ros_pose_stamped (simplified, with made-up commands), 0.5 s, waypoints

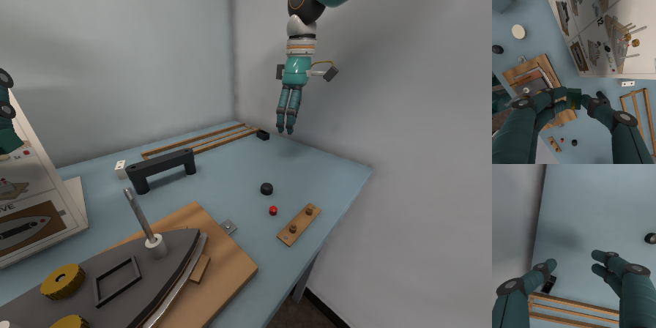R 598 -184 89, 0 0 -100, -82 58 0, 51, tips 0 -35 146, 12 34 147, -12 34 147. L 373 211 172, 1 0 -100, 99 17 1, 17, tips 0 17 145, 12 -17 146, -12 -17 146. Base. Head -8 32. Camera 196 -12 226, 84 -12 -53, -14 -99 0
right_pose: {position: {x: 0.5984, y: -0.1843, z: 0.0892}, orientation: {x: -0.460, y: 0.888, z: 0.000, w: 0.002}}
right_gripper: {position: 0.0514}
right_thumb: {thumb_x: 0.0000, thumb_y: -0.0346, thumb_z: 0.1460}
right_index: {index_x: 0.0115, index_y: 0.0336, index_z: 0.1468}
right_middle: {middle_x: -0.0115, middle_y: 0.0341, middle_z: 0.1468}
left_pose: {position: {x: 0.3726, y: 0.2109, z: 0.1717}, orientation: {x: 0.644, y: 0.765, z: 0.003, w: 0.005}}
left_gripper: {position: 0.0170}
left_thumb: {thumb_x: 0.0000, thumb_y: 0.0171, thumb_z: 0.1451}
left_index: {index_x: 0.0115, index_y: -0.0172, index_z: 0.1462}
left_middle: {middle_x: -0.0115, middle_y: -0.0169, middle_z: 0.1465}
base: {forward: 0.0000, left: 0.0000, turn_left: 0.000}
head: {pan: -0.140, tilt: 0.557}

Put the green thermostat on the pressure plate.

right_pose: {position: {x: 0.5984, y: -0.1845, z: 0.0893}, orientation: {x: -0.461, y: 0.888, z: -0.001, w: 0.002}}
right_gripper: {position: 0.0513}
right_thumb: {thumb_x: 0.0000, thumb_y: -0.0347, thumb_z: 0.1459}
right_index: {index_x: 0.0115, index_y: 0.0337, index_z: 0.1468}
right_middle: {middle_x: -0.0115, middle_y: 0.0342, middle_z: 0.1467}
left_pose: {position: {x: 0.3729, y: 0.2107, z: 0.1719}, orientation: {x: 0.643, y: 0.766, z: 0.002, w: 0.004}}
left_gripper: {position: 0.0022}
left_thumb: {thumb_x: 0.0000, thumb_y: 0.0050, thumb_z: 0.1407}
left_index: {index_x: 0.0115, index_y: -0.0074, index_z: 0.1431}
left_middle: {middle_x: -0.0115, middle_y: -0.0071, middle_z: 0.1433}
base: {forward: -0.0010, left: -0.0072, turn_left: 0.040}
head: {pan: -0.141, tilt: 0.556}
